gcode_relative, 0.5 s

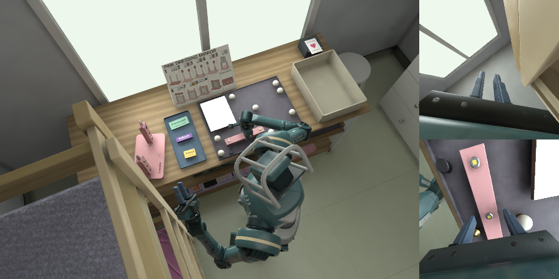R 207 -431 54, -1 0 -100, 56 -83 0, 60. L 395 89 567, 44 -57 69, 24 82 53, 20. Base. Camera 126 387 1800, 15 -39 -91, -97 -23 -6

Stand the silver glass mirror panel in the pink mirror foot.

T1 G91 G1 X-0.1 Y-0.1 Z-8.2 A0.1 B0.2 C0.0 S29.5
